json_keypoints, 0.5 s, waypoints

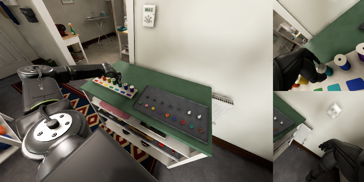R 376 -426 283, 0 0 -100, 100 0 0, 81, tips 13 -10 103, 18 89 104, 3 90 105, -11 90 102, -24 88 86. L 486 519 73, 4 1 -100, -91 -40 -5, 21, tips 13 -14 104, 13 -59 105, 5 -37 61, -9 -34 53, -18 -33 49. Base. Head 38 46. Camera 116 50 556, 55 43 -72, 61 -79 0
{"right": {"points": [376.5, -426.3, 403.1, 325.8, -426.3, 283.2, 426.4, -426.2, 282.9], "thumb": [12.5, -10.4, 103.3], "index": [17.8, 89.0, 104.3], "middle": [3.3, 89.6, 105.3], "ring": [-10.5, 89.9, 102.2], "little": [-23.7, 87.8, 85.8]}, "left": {"points": [481.0, 516.9, 193.0, 467.3, 510.2, 72.2, 505.2, 527.0, 74.1], "thumb": [13.2, -13.9, 104.2], "index": [12.9, -59.4, 105.1], "middle": [5.4, -36.6, 61.3], "ring": [-8.7, -34.2, 53.1], "little": [-17.7, -33.0, 48.8]}, "base": [0.0, 0.0, 0.000], "head": [0.660, 0.800]}

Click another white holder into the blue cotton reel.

{"right": {"points": [375.7, -426.7, 403.0, 325.3, -426.6, 283.1, 425.9, -426.5, 283.0]}, "left": {"points": [491.3, 456.0, 237.0, 479.7, 451.4, 116.4, 513.6, 462.9, 118.0], "thumb": [12.4, -18.8, 104.2], "index": [12.8, -58.8, 105.1], "middle": [5.4, -36.7, 61.7], "ring": [-8.7, -34.1, 55.5], "little": [-17.9, -32.6, 49.9]}, "base": [0.0, 0.1, 0.000], "head": [0.658, 0.800]}
